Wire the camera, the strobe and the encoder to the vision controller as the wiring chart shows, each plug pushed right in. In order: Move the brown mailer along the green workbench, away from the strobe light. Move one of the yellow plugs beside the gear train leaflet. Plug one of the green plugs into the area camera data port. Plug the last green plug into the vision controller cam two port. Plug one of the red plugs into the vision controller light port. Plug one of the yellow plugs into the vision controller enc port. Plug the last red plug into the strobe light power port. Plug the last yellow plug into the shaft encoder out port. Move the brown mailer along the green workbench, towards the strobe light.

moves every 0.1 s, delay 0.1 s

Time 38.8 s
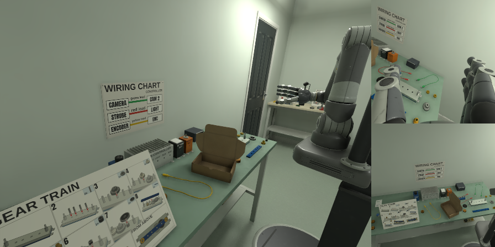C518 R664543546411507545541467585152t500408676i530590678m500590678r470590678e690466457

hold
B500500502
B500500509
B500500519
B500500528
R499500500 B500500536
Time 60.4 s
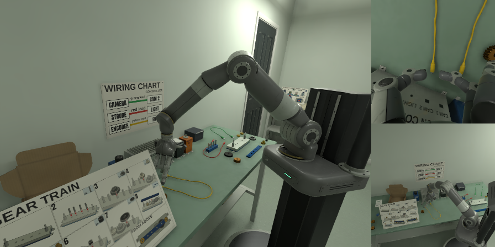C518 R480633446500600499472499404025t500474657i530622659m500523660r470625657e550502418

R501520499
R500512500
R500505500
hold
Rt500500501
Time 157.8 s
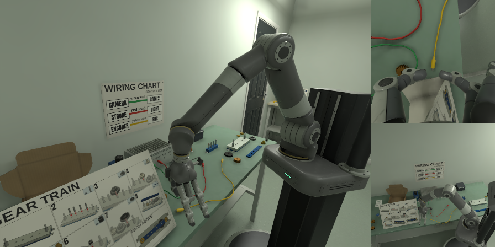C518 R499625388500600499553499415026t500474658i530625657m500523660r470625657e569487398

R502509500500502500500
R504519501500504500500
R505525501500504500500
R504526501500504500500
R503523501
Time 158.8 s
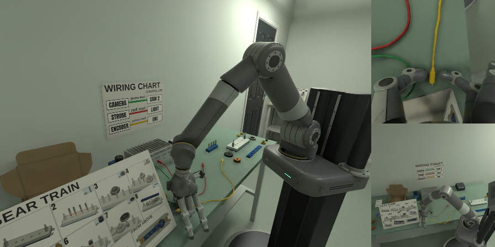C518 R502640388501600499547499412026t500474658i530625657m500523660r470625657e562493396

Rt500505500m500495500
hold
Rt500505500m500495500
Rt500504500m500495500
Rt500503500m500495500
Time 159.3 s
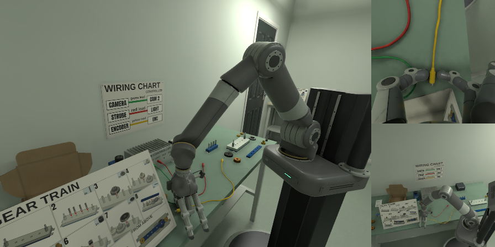C518 R502640389500600499547499412016t500479658i530625657m500518660r470625657e563493396

Rt500503500m500495500
Rt500504500m500495500
Rt500504500m500495500
Rt500505500m500495500
Rt500500499m500498499
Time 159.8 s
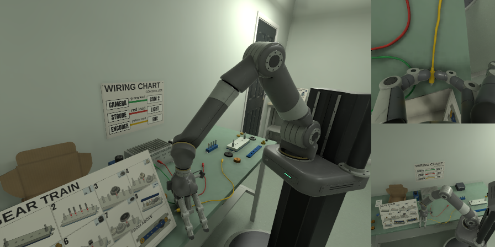C518 R502640389500600499547499412006t500483659i530625657m500512661r470625657e563493396

Rt500503497i500497503m500494496r500497503
Rt500504497i500495504m500493496r500495505
Ri500495504
Rm500493497
Rt500505498i500494504
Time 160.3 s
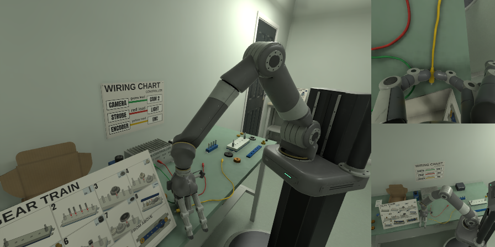C518 R502640389500600499547499412005t500483658i530620661m500511660r470620661e563493396

Ri500494505m500492496r500498502
Rt500506497i500494505m500491495r500497502
Ri500495504m500490495r500497502
R500499500
R500490500t500507496i500497502m500489494r500501499e507495497
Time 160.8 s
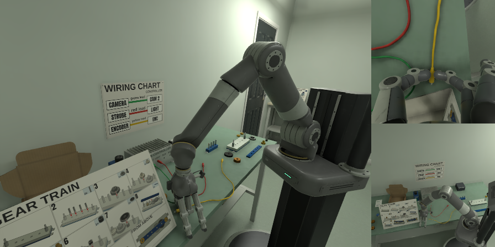C518 R502639389501600499547499412005t500483658i530612667m500511661r470613667e563493396

R500479500t500508496i500497502m500488493
R500474499
R500476500t500509495i500496502m500486492r500503498
R500486500
Ri500496502m500485491r500502499
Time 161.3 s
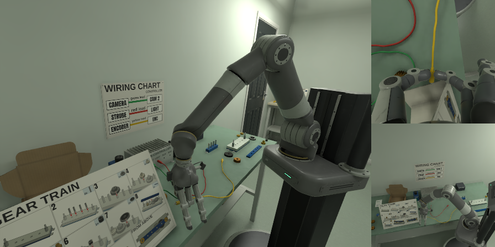C518 R502629389500600499547499412005t500483658i530607670m500511661r470613667e569488397

R500500500t500510494i500496502m500484490
Ri500496503r500498501
R500498501t500511494i500496502m500483490
R499487503500501501500t500511493i500496502m500482489r500497502
R498476508499503501500t500512493i500496502r500494504
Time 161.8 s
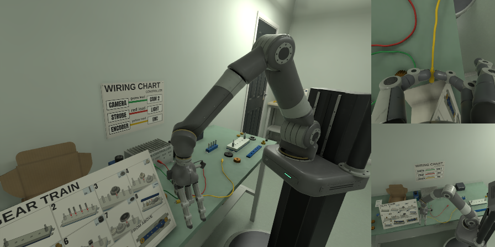C518 R501626389500600499547499412005t500483658i530601673m500511661r470611668e570487398

R496471523495510503500i500497502m500481488r500493504
R492472539492516505500
R490473547490519505500t500513492i500496502m500479487r500496502
R491474547489520505500r500494503
R491475548488520504500e512490528
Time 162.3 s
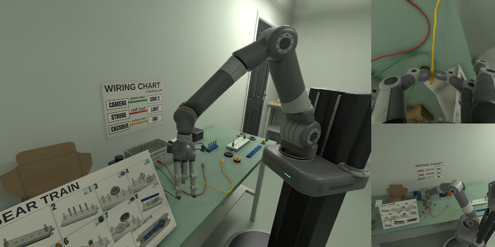C518 R497611408490598486520488403005t500483659i530597675m500511661r470603673e578478413

R492478550487520504500i500498501r500494503e509493526
R494484552486521503500
R497491554485521502500r500496502
R501501554484521502500
R505511553484520501500
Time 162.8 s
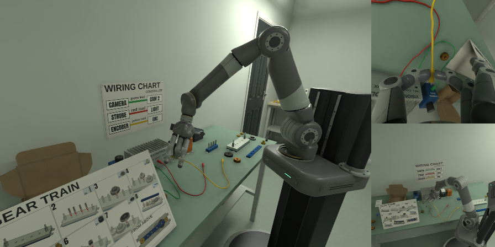C518 R493604434477592468486465407005t500483659i530595676m500511661r470597676e580477425

R508520551484519500500
R509525549485518500500
R509527547485516499500
R508527544486514499500e479527538
R501527537489511499500
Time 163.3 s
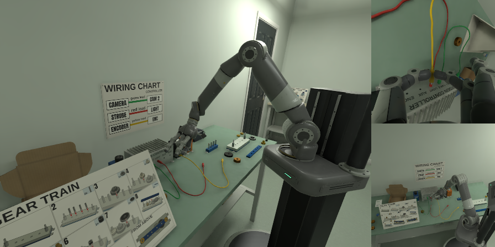C518 R497615460465581453458441431005t500483659i530595676m500511661r470595676e571485445

R494526529493507499500
R489523521497503500500
R488518515
R492510507
R497503502
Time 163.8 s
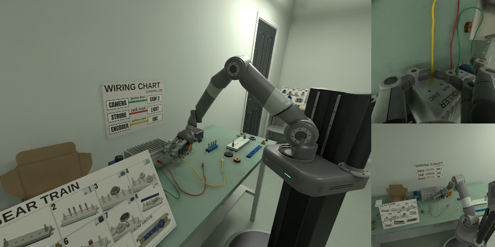C518 R492628473462576448452435441005t500483659i530595676m500511661r470595676e561500459

hold
hold
R500500500500501500500i500512494r500512494
hold
Ri500512493r500512493
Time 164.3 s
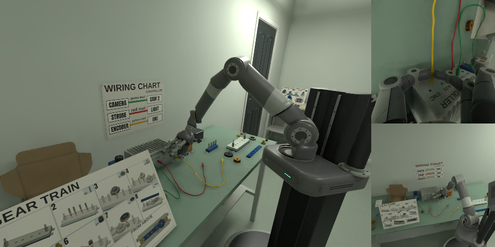C518 R492628473461576449451436441005t500483659i530603672m500511661r470604672e561500459

Ri500511493r500511492
Ri500511492r500511492
Ri500511492r500511492
Ri500511492r500511492
Ri500510492r500509492
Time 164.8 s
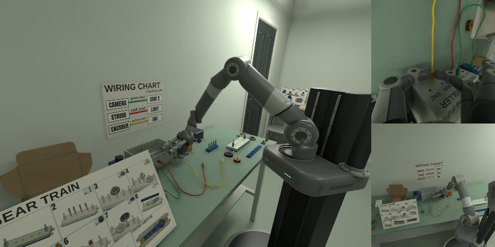C518 R492628473461576449451436441005t500483659i530619662m500511661r470619661e561500459

hold
hold
R494501505501500501500
R489502509501501501500
R489502509501501501500
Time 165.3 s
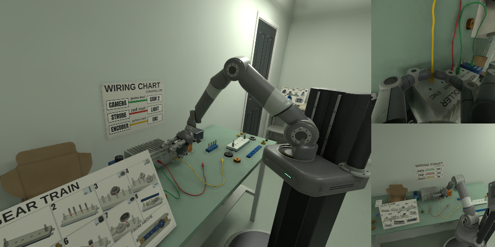C518 R490628475460577450451436441005t500483659i530626656m500511661r470625656e560502460

R492501507
R495499505
R497499504
hold
hold
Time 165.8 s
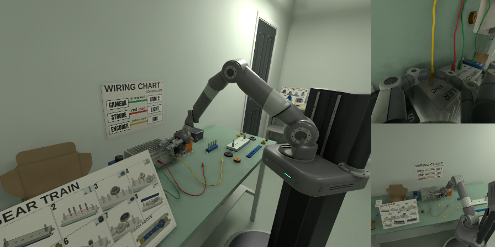C518 R487628478460577450451436441004t500483659i530626656m500511661r470625656e559503461

hold
Rt500506497i500497502m500492496r500498502
R499499501t500511494i500494505m500485491r500496504
R497499502t500515491i500492507m500479486r500493506
R496499503i500492506r500492506
R495499504i500492506r500492506
R494499506i500492506r500492506
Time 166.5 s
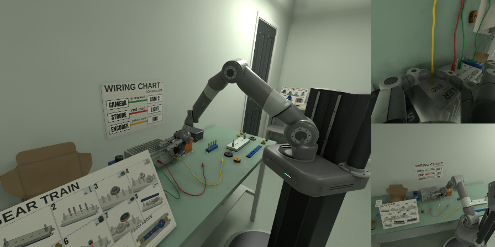C518 R487628478460577450451436441004t500483659i530616664m500511661r470618662e559504461

R493499507i500492505r500492505
R493499507i500492505r500492505
R495499505i500492505r500492505
Ri500492505r500493504
R498500501i500492505r500493504
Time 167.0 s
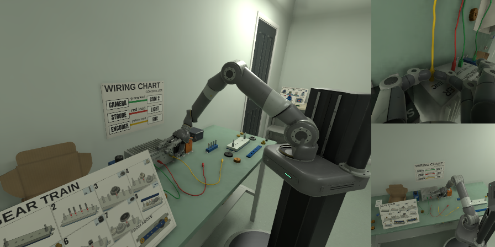C518 R485628479460577450452436441004t500483659i530605671m500511661r470610668e558505462

R500500499i500494503r500492505
R501500498
R502500498
R502500498i500498501r500492505
hold
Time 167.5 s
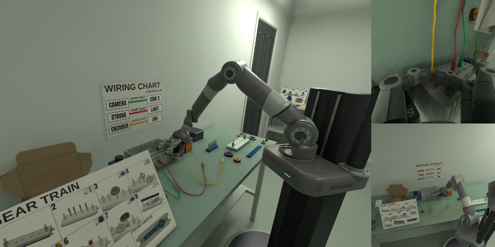C518 R485628479459576450452436440004t500483659i530597676m500511661r470609669e559504462

hold
R503500497t500508496m500489494r500496502
R505498497t500501500i500501499m500499500r500500499
R510493499t500498500m500501500r500501500
R514485502t500497500m500503500r500501500
R518475502t500495500i500504498m500507500r500503499
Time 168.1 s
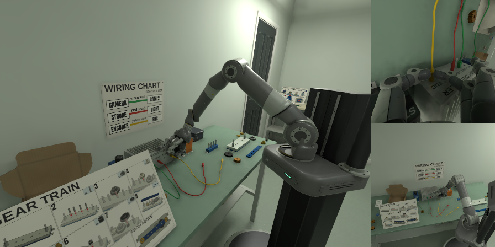C518 R488626479459577450452436441005t500482660i530597675m500511661r470609668e560503461

R521469500500502498500t500490499i500514492m500513499r500508495e517476487
R526472496500508492500t500493499i500520488r500511492e517473476
R530481492500514485500i500519488r500510492e515474469
R530494491501520480500t500499499i500514490m500503500
R529505493502524478500i500508493r500503497
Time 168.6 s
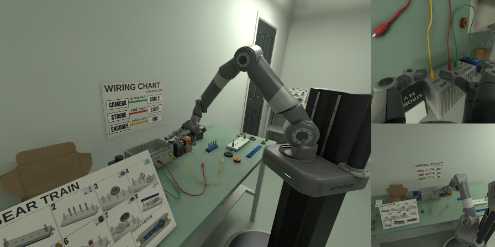C518 R504614478465584459429448452026t500474658i530620661m500524660r470618663e570487448

R527511494504526478500i500504496r500506494
R527512494505527479500i500504496
R527512494506527480500i500505496
R528512494507528481500r500507494
R527512494509529483500i500505496e493500459
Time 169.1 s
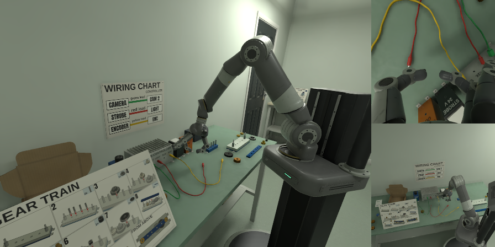C518 R518620476482596479403479490026t500474658i530622660m500524660r470618662e570484434

R526511494510528485500i500502498r500503497e490504457
R523510495510525488500r500503497e490507460
R518509496509520491500i500501499
R510505498506511495500r500505496
Ri500503497
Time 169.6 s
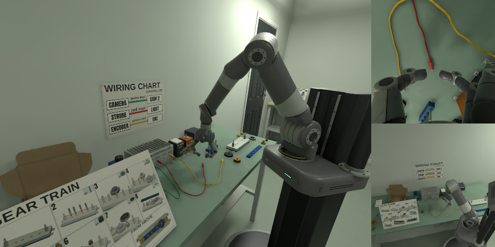C518 R530625474498600499406498533026t500474658i530623659m500524660r470621661e567486415

R500500500500501499500
R500500500r500501499
hold
hold
R501503500500497500500
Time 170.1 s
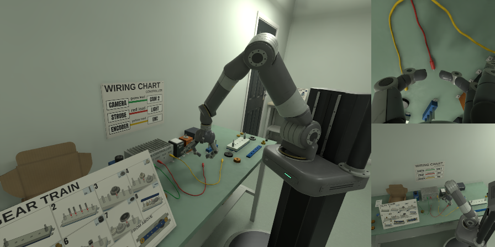C518 R531625474499600500406499535026t500474658i530622659m500524660r470625657e566486412

R501506499500495500500
R501511499
R501515499
R500517500
R500517500
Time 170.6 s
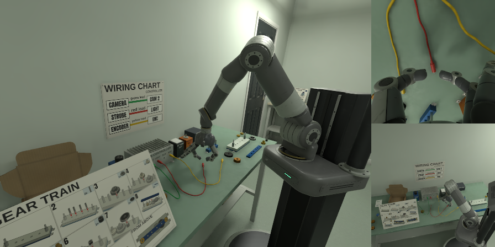C518 R531632473499600500405499531026t500474658i530622659m500524660r470625657e563489415

R500516500
R500516500
R500516500
R500515500
R500509500
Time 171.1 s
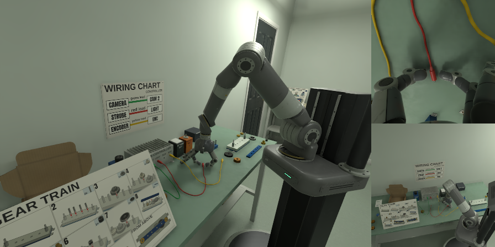C518 R531641473499600500405499531026t500474658i530622659m500524660r470625657e557494418

hold
hold
Rt500504500i500502498m500495500
hold
hold
Rt500503500i500503497m500495500
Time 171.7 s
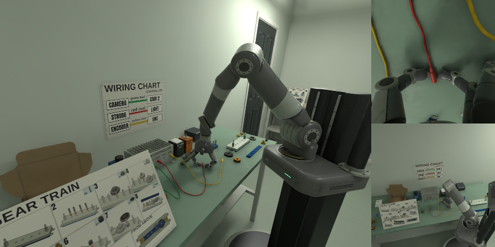C518 R531641473499600500405499531019t500477657i530621660m500520660r470625657e557494418

Rt500503501
Rm500496501
Rt500503501m500496501
Rt500504500m500495500
R500496500t500504500m500495500
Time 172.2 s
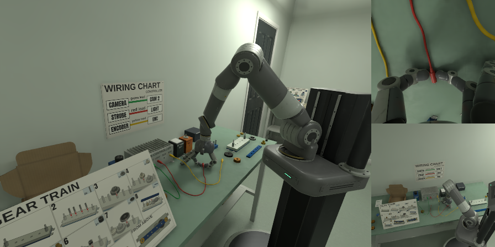C518 R531641473499600500405499531011t500480658i530621661m500514660r470625657e557494418

R500485500t500501499m500496498
R500476499t500505496i500500499m500490493r500496504
R500474499t500507496i500497502m500488493r500493506e514488488
R500481500t500507497i500496503r500493506
R500492500t500501502i500508493m500502504r500503497
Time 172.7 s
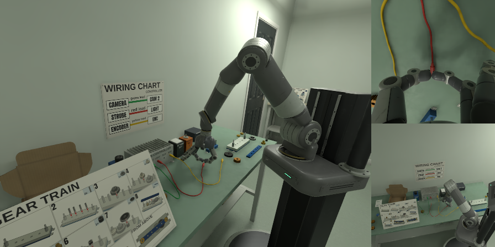C518 R531632473498600500405498531000t500485656i530617664m500505656r470622660e563489415

R500498501t500503502m500502504
hold
Rt500505500
R500504500t500493500i500505496m500512501
R501510501500499500500t500488501m500515501
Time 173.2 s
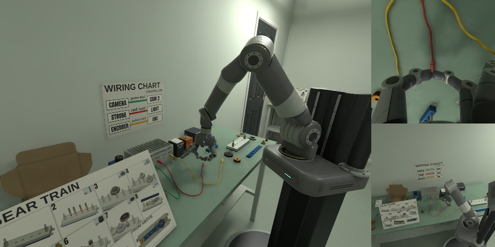C518 R531630473499600500405499531000t500487658i530622660m500508660r470624657e563489414

R501515502500498500500t500488500i500502498m500513500
R500517501
R500518500t500497499
R500518500
R500514500m500501500
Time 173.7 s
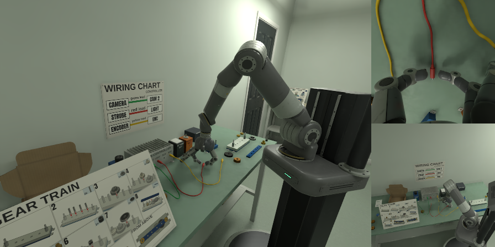C518 R531639474499600500404499529023t500476658i530624657m500522660r470624657e558493418

R500506500
hold
hold
R500502500t500503501m500497501
Rt500504501m500496501
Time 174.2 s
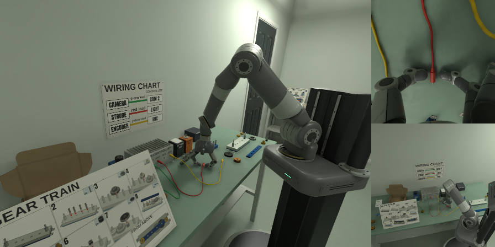C518 R531641474499600500404499529023t500476657i530624657m500522659r470624657e557494419

hold
Rt500503501m500496501
Rt500503501m500496501
Rm500496501
Rt500503501m500495501
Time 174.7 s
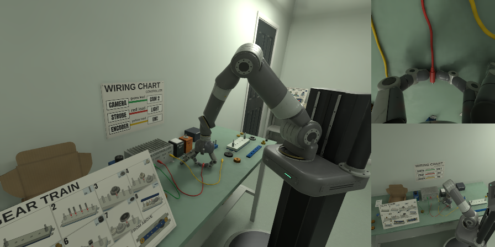C518 R531641474499600500404499529012t500481657i530624657m500516660r470624657e557494419

Rt500503500m500495500
R500501499t500499500m500499500
R500492499t500503498i500497503m500493496r500497503
R500481499t500507496i500493506m500487492r500493506
R501474500t500511494i500493506m500482489r500493506
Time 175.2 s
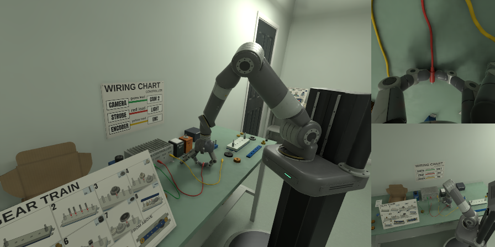C518 R531639474499600500404499529008t500482657i530623658m500513659r470624658e558493418

R501476500i500492506m500484491r500492506
R500486500t500512494i500492506m500484491r500492506
R500496500500500499500i500492506m500484491r500492506
R500500500t500512493i500492505m500483491r500492505
Rt500512493i500492505r500492505
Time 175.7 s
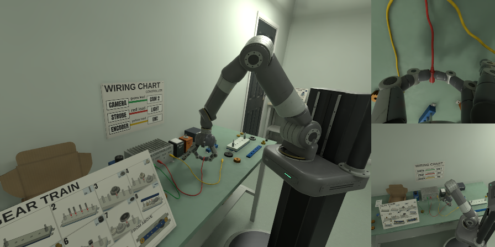C518 R531630474499600500404499529005t500483657i530610669m500511659r470610668e564488416

R499499500500499500500i500493504r500492505
R498492501498496501500i500492504r500492505e504496502
R496485503496492503500r500492504
R493487507493485506500i500494503r500495502
R490493510490478509500i500494503r500497501
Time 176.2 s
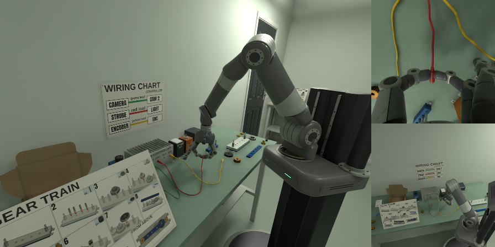C518 R529626475495600494401496516005t500483657i530600674m500511659r470598675e567485421

R488497511489476510500r500496501
R487497510490476512500
R488497509490475514500
R489498510491476515500e501509539
R488499511491477516500
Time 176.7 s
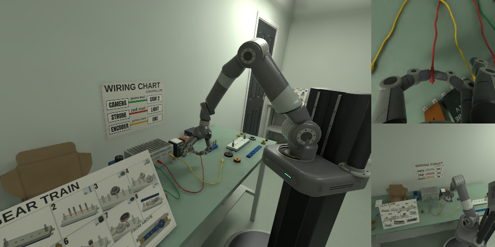C518 R523624479483595472406476476005t500483657i530595676m500511659r470594676e569485439

R487499510492477517500
R487500511493478518500
R486501512494479519500
R483504514494481519500
R482507516495484517500
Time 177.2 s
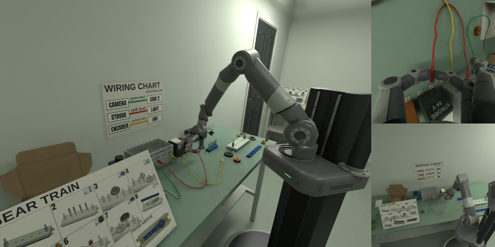C518 R515624485471582451436445446005t500483657i530595676m500511659r470594676e569493460

R482511517497491511500
R484513514
R490509507
hold
hold
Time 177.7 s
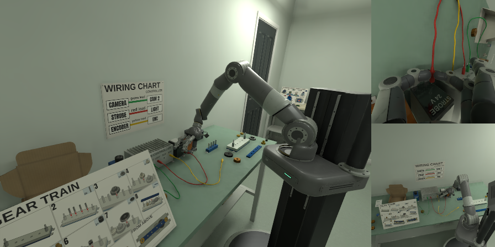C518 R507629491467576444451435442005t500483657i530595676m500511659r470594676e566504473

hold
hold
Ri500508496m500483491r500506498
Ri500512494r500512494
Ri500512493r500512494
Ri500512493r500512493
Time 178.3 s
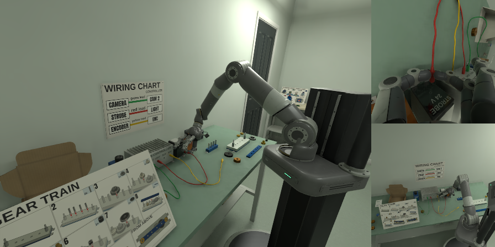C518 R507628491467576444450435442005t500483657i530603672m500511659r470602673e567504473

Ri500511492r500511493
Ri500511492m500483490r500511492
Rt500512493i500511492r500511492
Ri500510492r500510493
hold
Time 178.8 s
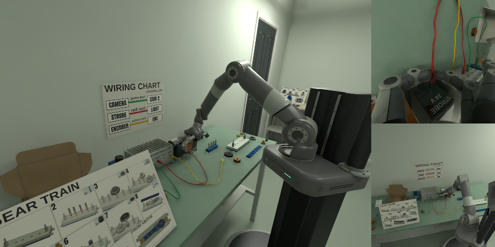C518 R507628491467576444450435442004t500484657i530621660m500511660r470619662e567504473

hold
R498500502501501501500
R496501504502502502500
R494501505503503503500
R493502506504504504500
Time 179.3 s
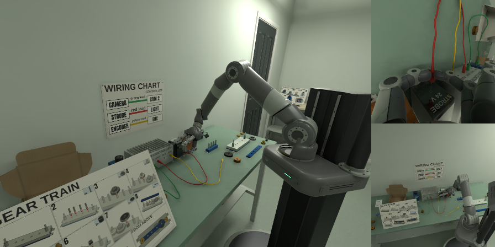C518 R506629492464576446450435442004t500484657i530621661m500511660r470623658e567504472

R493502506504504504500
R495501505503503503500
R495500504502502502500
R495500504e497501498
R496500504501501501500e496502499
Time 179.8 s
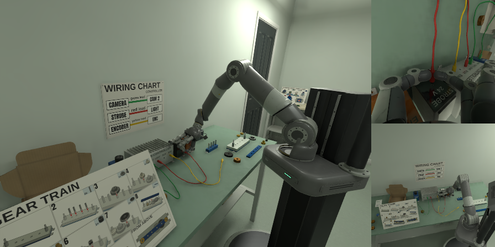C518 R502629495457577452451436441004t500484657i530620661m500511660r470623658e567503472

R497500503
hold
R499500502
hold
hold
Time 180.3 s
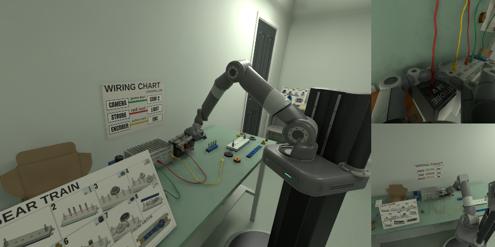C518 R501630496456577453451436441004t500484657i530620661m500511660r470623658e567503472

Rt500502500m500497499r500501499
Rt500506497i500501499m500490494r500498501
R497499503t500511494i500497502m500483490r500494505
R496499504t500513493i500494505m500480488r500492506
R495500505i500493505r500492506
